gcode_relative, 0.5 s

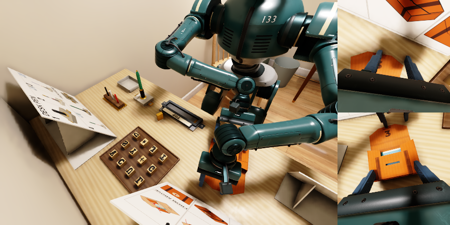R 422 117 40, 62 18 -76, 27 -96 0, 96. L 590 133 18, 22 1 -98, 27 -96 5, 56. Base. Camera 803 174 570, -52 -46 -72, -60 79 -8

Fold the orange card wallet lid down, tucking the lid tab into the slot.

T2 G91 G1 X4.2 Y22.0 Z11.0 A1.2 B5.0 C-1.6 S42.3
